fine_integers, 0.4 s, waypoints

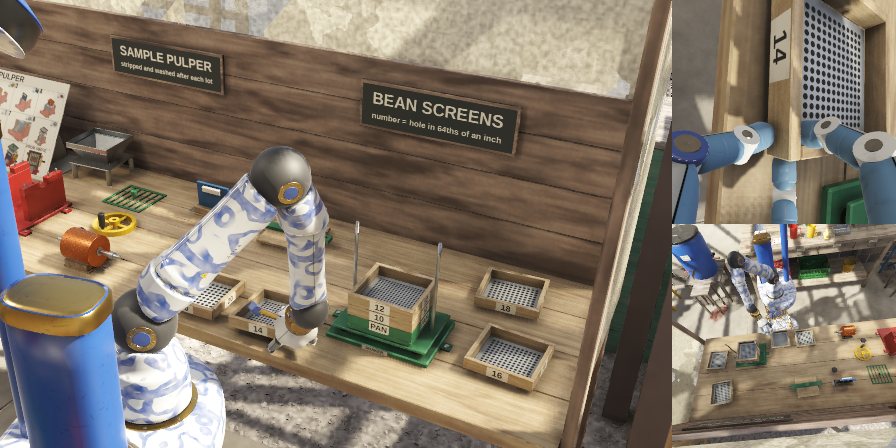R 406 -140 835, 59 35 -73, 76 -56 34, 16, tips 0 -16 144, 14 7 145, -13 8 144. Base. Camera -932 -564 1859, 86 21 -47, 25 -97 3
40588,-14022,83518,-25130,-14781,-11589,1566,0,-1610,14412,1404,722,14464,-1348,785,14388,0,0,0

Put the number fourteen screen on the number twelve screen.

40540,-13977,86528,-25087,-14764,-11669,37,0,-504,13822,-398,-73,13365,254,-210,13389,11,6,0
